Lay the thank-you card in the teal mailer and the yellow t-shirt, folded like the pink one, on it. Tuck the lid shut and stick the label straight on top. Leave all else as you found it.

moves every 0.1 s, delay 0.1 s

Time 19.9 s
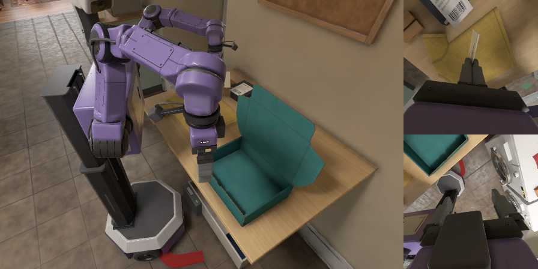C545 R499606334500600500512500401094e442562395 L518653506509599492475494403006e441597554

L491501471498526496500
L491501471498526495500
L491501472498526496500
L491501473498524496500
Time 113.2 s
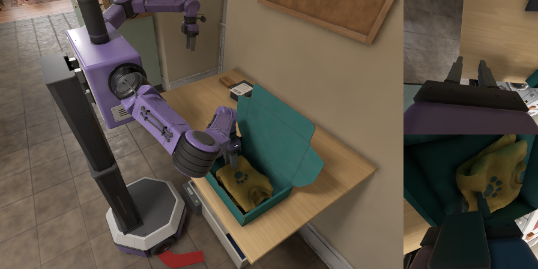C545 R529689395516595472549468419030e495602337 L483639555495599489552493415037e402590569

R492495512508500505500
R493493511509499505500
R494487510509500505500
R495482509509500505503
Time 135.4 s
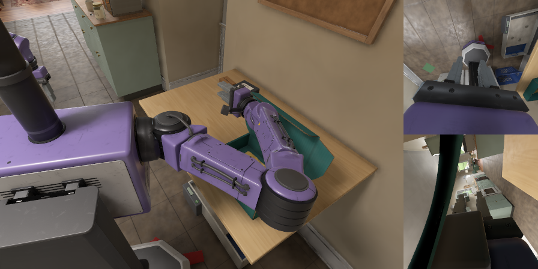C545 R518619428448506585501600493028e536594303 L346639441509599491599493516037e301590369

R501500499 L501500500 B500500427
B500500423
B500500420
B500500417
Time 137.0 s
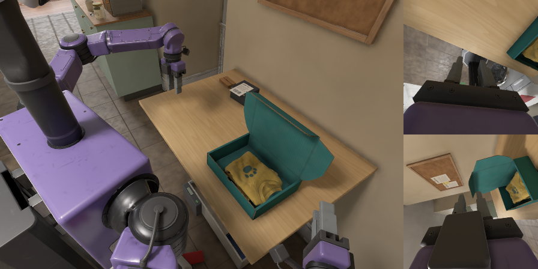C545 R566619308538506592495600495028e476594220 L473639454497599488571493430037e389590448

R500500501 B500500447
B499500453
B500500460
B500500468
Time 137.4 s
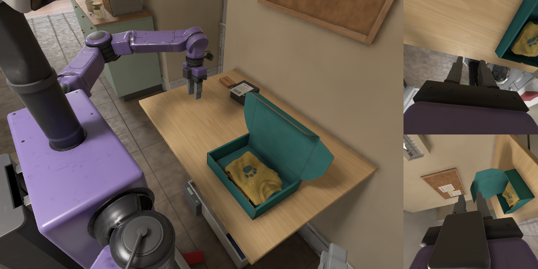C545 R562619287551506586494600496028e460594213 L493639445496599488560493420037e409590452

R500500501 L499500501 B500500476
R501500502 B500500483
R500499502 L498500501 B500500491
R500499502
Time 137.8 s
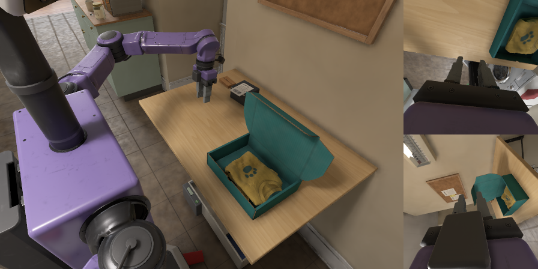C545 R560619278557506582494600496028e451594210 L500639441495599488555493417037e419590452

hold
hold
hold
hold
hold
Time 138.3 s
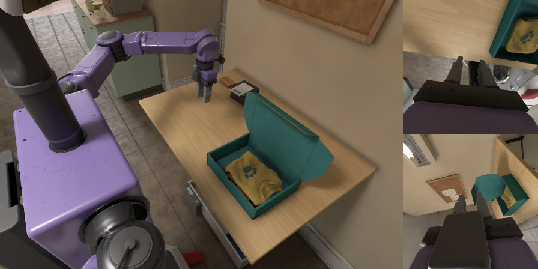C545 R560619278557506582494600496028e451594210 L500639441495599488555493416037e419590452

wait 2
R504499500500501500500
R510498499501502501500
R519497499502504501500
R528496498503506502500
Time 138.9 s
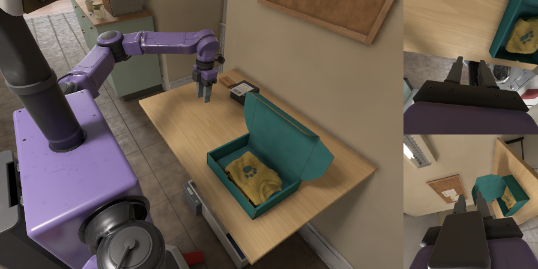C545 R561618278558506581494600497028e452594210 L500639441495599488555493417037e419590453

R537495498504508502500e529504494
R546493499504509503500e535505493
R554492500505511505500e543505494
R562490502506513506500e550507496
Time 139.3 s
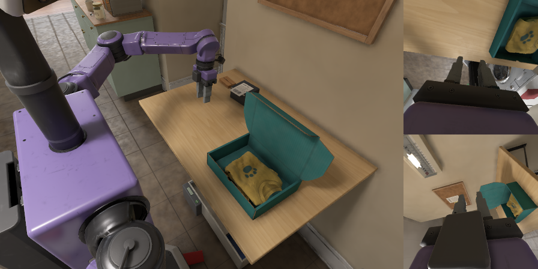C545 R573617278564505577491600501028e459595208 L500639441495599488555493417037e419590453

R569489505507514507500e556507498
R573488510508515508500e562509502
R576487516508516510500
R577487523509517513500
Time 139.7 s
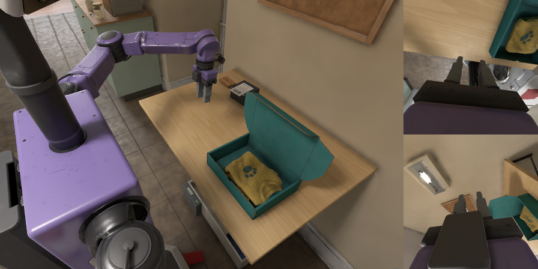C545 R594613279573504568485598511028e476597207 L500639441495599489555493417037e419590453

R576486531509517515500
R572487540510516518500e576505527
R566487550509515520500
R557489560509513523500
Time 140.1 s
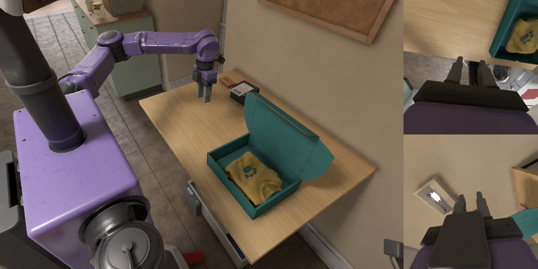C545 R617610288583511555472593524028e498599212 L500639440495599489555493417037e419590453

R546491570509511525500
R533493580508508528500
R518496588507506531500
R505504589502503534500
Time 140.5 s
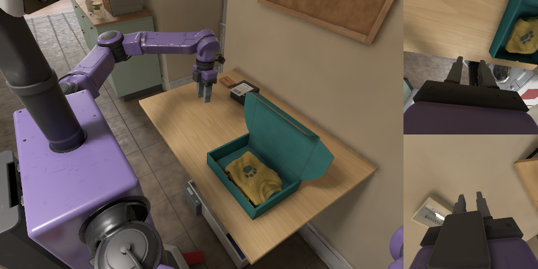C545 R632607309583528548452580536028e521599226 L500639441495599489555493416037e419590453

R492519577495499538500e545491567
R482534556488493540500e533493559
R473542535485486540500e523496548
R465542521486479537500e516498538
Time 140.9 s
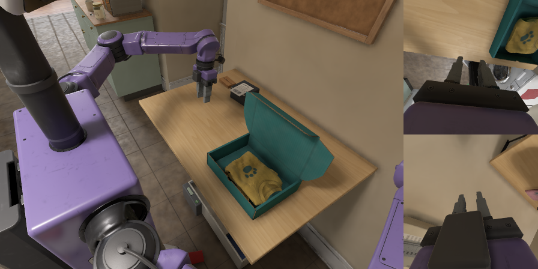C545 R631613332565561546424557532028e536596246 L500639441495599488555493417037e419590452

R459533516490474534500e511499531
R455523516496471531500e510501529
R454512518501470527500
R455503519505470524500
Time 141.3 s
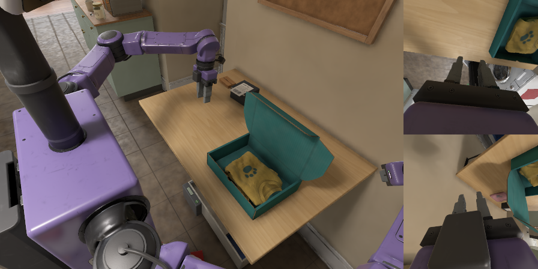C545 R619624337526583550404527505028e541596257 L500639440495599489555493416037e419589453

R458495519509472520500
R463490517511474517500
R468487514512478514500
R474486512511482511500
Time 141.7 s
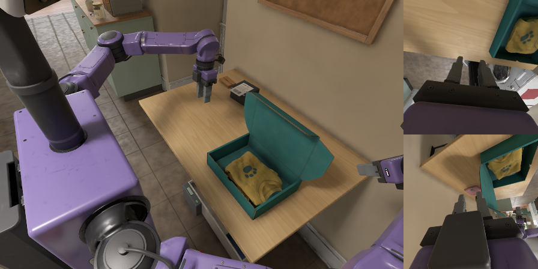C545 R606623343492580560403507477028e543596263 L500639441495599488555493417037e419590452

R480488509510486509500
R485490507507490506500
R491494504505494504500
hold
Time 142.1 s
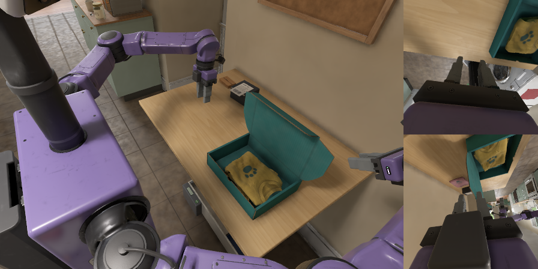C545 R600619346475572565407501463028e543596267 L500639441495599488555493417037e419590452

hold
hold
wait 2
L503499500499503499500
L508496500497508496500
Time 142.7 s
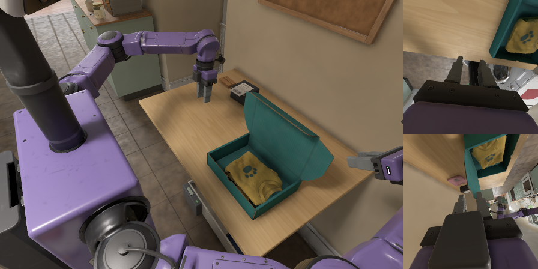C545 R600619346473570566408501462028e544596268 L500639441495599488555493417037e419590452

L515493501495514493500
L522490501493521489500
L528488502492528485500e510507499
L534485503491534481500e513511498
